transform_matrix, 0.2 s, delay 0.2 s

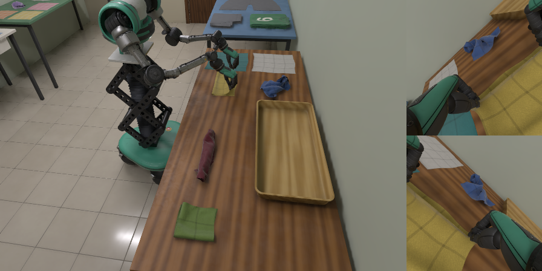R 573 -97 833, 2 0 -100, 99 11 2, 0, tips 13 48 124, 21 51 126, 4 54 126, -13 47 122, -28 49 110. L 572 125 831, 1 0 -100, -99 11 -1, 0, tips 14 -43 125, 19 -53 126, 5 -53 127, -13 -47 121, -27 -49 109. Base. Camera 644 -1498 1680, -13 74 -66, 99 14 -3
right matrix: -0.114 0.993 0.016 0.573 0.993 0.114 0.004 -0.097 0.002 0.017 -1.000 0.833; gripper: 0.000; thumb: 0.013 0.048 0.124; index: 0.021 0.051 0.126; middle: 0.004 0.054 0.126; ring: -0.013 0.047 0.122; little: -0.028 0.049 0.110
left matrix: -0.109 -0.994 0.014 0.572 -0.994 0.109 0.000 0.125 -0.001 -0.014 -1.000 0.831; gripper: 0.000; thumb: 0.014 -0.043 0.125; index: 0.019 -0.053 0.126; middle: 0.005 -0.053 0.127; ring: -0.013 -0.047 0.121; little: -0.027 -0.049 0.109
base: 0.000 0.000 0.000

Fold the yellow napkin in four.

right matrix: -0.114 0.993 0.008 0.582 0.993 0.114 0.000 -0.098 -0.001 0.008 -1.000 0.818; thumb: 0.018 0.072 0.112; index: 0.019 0.034 0.118; middle: 0.005 0.044 0.121; ring: -0.013 0.048 0.122
left matrix: -0.103 -0.995 0.000 0.581 -0.995 0.103 0.003 0.126 -0.003 0.000 -1.000 0.817; thumb: 0.018 -0.072 0.113; index: 0.020 -0.033 0.118; middle: 0.005 -0.042 0.122
